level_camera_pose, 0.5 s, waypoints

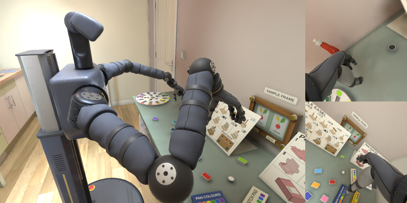R 241 313 528, 0 100 0, 97 0 24, 96, tips 15 -12 123, 21 106 124, 4 106 125, -13 107 122, -28 104 102. L 205 538 1252, 1 100 0, -93 1 -37, 28, tips 15 -17 124, 15 -77 125, 6 -43 74, -10 -40 66, -22 -39 59. Base. Camera 604, -1 41 91, 100 2 0
R560578382500600500597500524096t500500500i500500500m500500500r500500500l500500500 L551634563501600500407501463028t500500500i500500500m500500500r500500500l500500500 B500500500

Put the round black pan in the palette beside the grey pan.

L570639532500600500408501461029i500501500l500499500
